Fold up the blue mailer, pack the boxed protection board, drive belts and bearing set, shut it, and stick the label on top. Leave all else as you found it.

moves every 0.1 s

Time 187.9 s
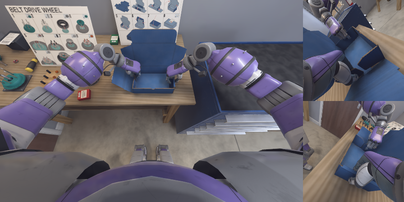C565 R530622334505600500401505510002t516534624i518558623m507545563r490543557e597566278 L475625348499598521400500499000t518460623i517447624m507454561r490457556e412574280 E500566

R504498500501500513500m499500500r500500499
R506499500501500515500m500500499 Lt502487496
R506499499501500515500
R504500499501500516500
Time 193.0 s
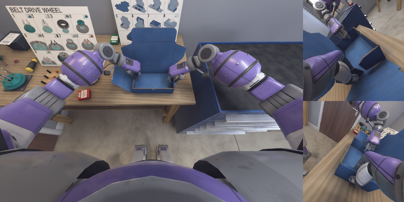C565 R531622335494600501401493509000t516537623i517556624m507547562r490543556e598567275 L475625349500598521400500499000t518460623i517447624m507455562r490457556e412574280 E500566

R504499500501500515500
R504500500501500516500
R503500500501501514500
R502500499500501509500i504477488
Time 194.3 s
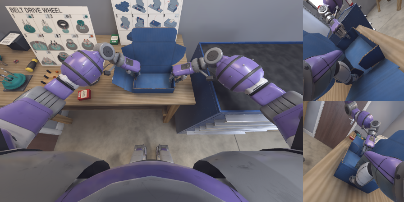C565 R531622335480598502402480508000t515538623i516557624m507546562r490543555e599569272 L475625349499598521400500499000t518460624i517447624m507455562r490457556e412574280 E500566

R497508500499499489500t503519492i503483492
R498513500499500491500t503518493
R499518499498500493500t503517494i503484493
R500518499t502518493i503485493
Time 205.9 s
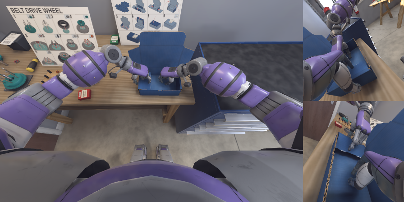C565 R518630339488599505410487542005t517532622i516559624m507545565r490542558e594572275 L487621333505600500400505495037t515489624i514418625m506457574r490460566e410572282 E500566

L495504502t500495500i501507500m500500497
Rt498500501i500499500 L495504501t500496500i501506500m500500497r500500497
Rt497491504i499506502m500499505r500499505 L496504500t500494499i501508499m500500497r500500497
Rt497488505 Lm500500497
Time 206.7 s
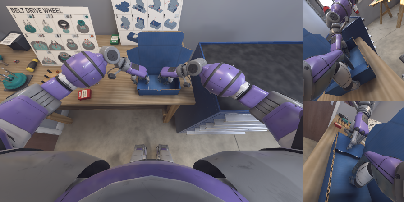C565 R518630339487599506410486542002t517537622i515565626m506544570r490540566e594573274 L485622333504600500400504494024t515479624i515425625m506456566r490459558e410572281 E500566

Rt495481504m500500502 Lr500499500
Rt495479504m500500502 L500501501499500504500t501494499i501507499m500500502r500500502
Rt495477504m500500502 L500501500499499507500t501493499i501508499m500501504r500500503
Rt495477504m500500502 L500502500499499509500r500501503
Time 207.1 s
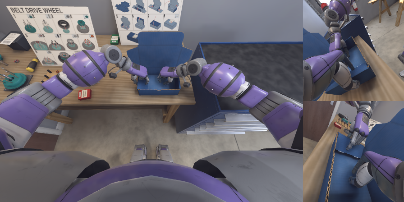C565 R518630339487599506410486542003t517536623i515565626m506543572r490540566e594573274 L485622333500600500400500494022t515478624i515426625m506456566r490458559e410571282 E500566

Rt494476503m500500502 L499501500499499509500m500500503
Rt494475503 L499501500499499509500t502494500i501508499r500501501
Rt494474503 L499501500499499508500r500500501
Rt494473502 L500501500500499505500t501495499i500509498
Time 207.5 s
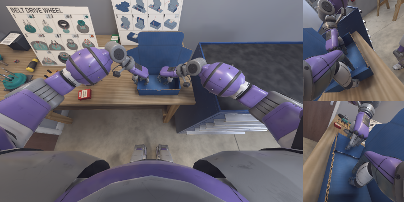C565 R517629340487599506411485542005t516534624i515565626m506543574r490540566e594573274 L484623333486599498401486493016t515474624i516429625m506456570r490459562e413570285 E500566

Rt494472502 L500501500500499502500t501495499i500509498
Rt493471502 Lt502494499i501510499
Rt493471502 Lt502493499i501510499
Rt493470502 Lt502492498i501511498m500500499r500500499
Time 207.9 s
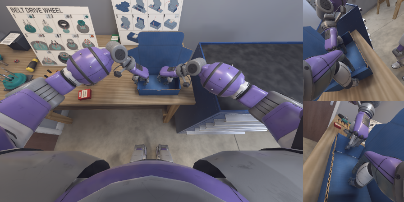C565 R517629340487599506411485542006t516533623i515565626m506543574r490540566e594573274 L484623332485599499402485492013t515472624i515432625m506456570r490459562e413569285 E500566

Rt493469502 L501500501500500499500t502490498i501512497
L499500501500500495500t502488497i502512497
Rt493468501 L498500501501500490500t502487497i502511497r500500499
Rt493468501 L497500500501500488500t502486496i501511497m500500499
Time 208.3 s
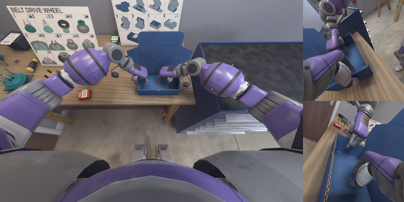C565 R517629340487599506411485542007t515532624i515565626m506543574r490540566e594573275 L483623332493600499401493492007t515469623i516438624m506456569r490459561e411570283 E500566

Rt493468501 L497500500501500488500t502486496i501512496
L497500501501500488500t503485496i502513496r500499499
L498500501501500488500t503485495i503515495m500499499
Rt494468501 L498500501501500488500t503484495i503517495
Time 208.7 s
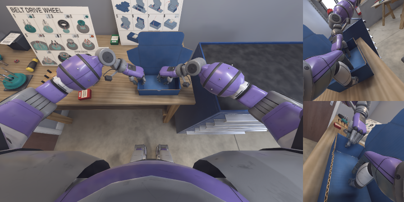C565 R517629340487599506411485542008t515531624i515565626m506543574r490540566e594573275 L483622332511599501401511492005t515466623i516438625m506456567r490458560e407572277 E500566

L498500501501500488500t503484495i503518494r500500499
Rt494467501 L497500501501500488500t503483494i503520493m500500499
L497500501501500488500t503481493i503522491r500500499
L499500501500500493500t503480493i503524490m500500499r500500499
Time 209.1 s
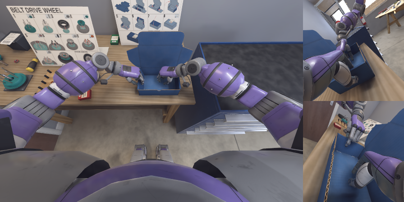C565 R517629340486599506411485542008t516531624i515565626m506543574r490540566e594573274 L482622332529596503405529492003t516465623i517437625m506456566r490458559e405575272 E500566

hold
L501500500t503480492i500527488m500500499r500499499
Lt501477491i493527487
Rt493468500 Lt503476490m500500498r500499499
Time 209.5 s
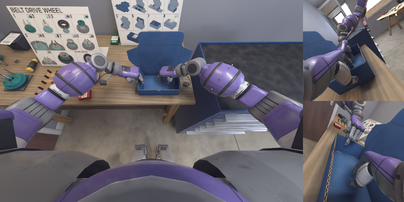C565 R517629340487599506411485542008t516531624i515565626m506543574r490540566e594573275 L482622332531595502405531492003t516465623i521439625m506456565r490458558e405575271 E500566

Lt508475489r500500499
L500501503500500502500t509476490i504526488
Rt495470501 L501501503499500508500t509481493i503521492m500499499r500500499
Rt495471502 L503502502499500515500t509485495i502517494
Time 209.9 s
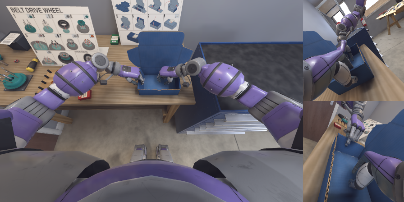C565 R517629340487599506411485542010t514529623i515565626m506543574r490540566e594573275 L482622332527596501404527493003t513465623i517439625m506455563r490457557e405575273 E500566

Rt496472502 L504502502499500518500t508488496i501515495
L505503501498499519500t508489497i500513496r500500499
L504504501498499519500t507490497i500510497
Rt496472501 L504505501498500520500t507490497i501508498
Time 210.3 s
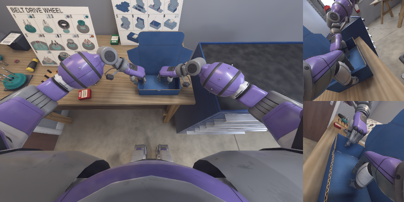C565 R517629340487599506411485542010t515529624i515565626m506543574r490540566e594573275 L483622332501600500400501492006t515468624i516440625m506455563r490457556e408571281 E500566

L504506501498500520500t506490497i501506498
Rt496473502 L503506501498500519500t505490497i500505499
L501505500499500512500t504490497i500504499
Rt496473502 L499505500500499506500
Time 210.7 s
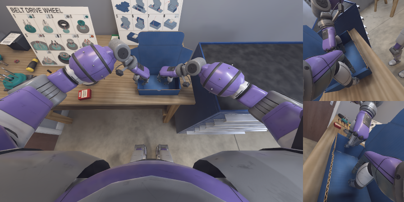C565 R517629340487599506411485542009t515530624i515565626m506543574r490540566e594573275 L484622332478598498403478493008t516471625i516441624m506455563r490457556e415569288 E500566

Li500503499
hold
Lt504484496i501506499r500500501
Rt497473501 Lt505475491i503516495m500501501r500500502
Lt506466485i505525490r500500501
Li505526489
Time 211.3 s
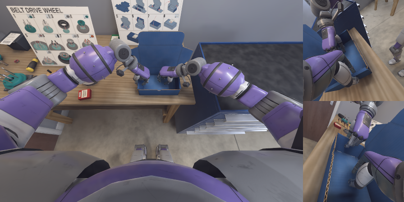C565 R517629340487599506411486542009t515530623i515565626m506543574r490540566e594573275 L484622332477597498403477493007t516469625i516440624m506456564r490457557e415569288 E500566

L499504500499500501500m500499500r500500499
L497504500500500495500m500499499
L496504500500500490500
Rt496474502 L495504500501499488500
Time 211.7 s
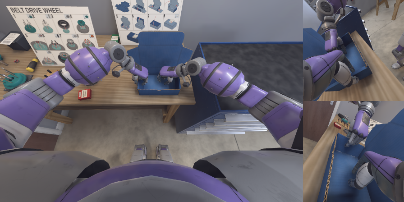C565 R517629340487599506411485542009t515530623i515565626m506543574r490540566e594573275 L483622332489599499401489493006t516468624i516440624m507455563r490457556e412569285 E500566

L496504500501499487500
L496503500500500486500e487503486
L496503500500500486500
L496503500501499486500t506471487i506528487
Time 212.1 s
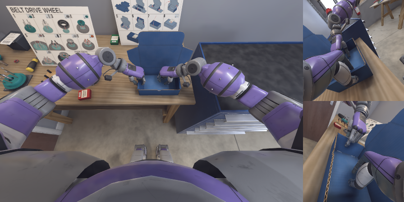C565 R517629339487599506411486542009t515530623i515565626m506543574r490540566e594573274 L482622332510599500401510493003t516464623i515438625m507455563r490457556e406571278 E500566

Rt497475502 L497502500501499486500
L497502500501500485500t506474488i506530486
L497501501501500486500
hold
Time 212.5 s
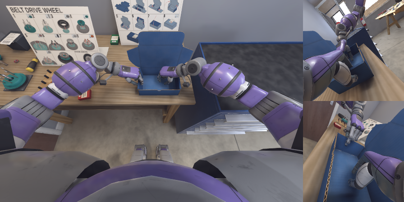C565 R517629339487599506411486542009t515530623i515565626m506543574r490540566e594573274 L481622331530595502405530493000t516461622i515439625m507455563r490457556e404574272 E500566

L501500501500499497500t505477490
Rt497476503
Lt504476489i505526487
Rt497477503 L501500500500500500500
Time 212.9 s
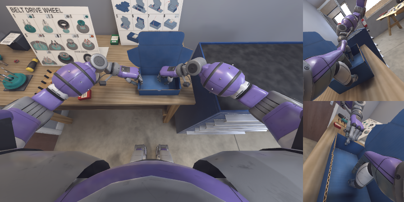C565 R517629340487599506411486542010t515529624i515565626m506543574r490540566e594572275 L482622332531595502405531492000t517461622i516442624m507455563r490457556e404575271 E500566

hold
Rt496477502 L501500500500500501500t504478490i505525488
Rt496477501 L502501500499501508500t504480492i504523490
L503502501498501514500t503482493i504521491
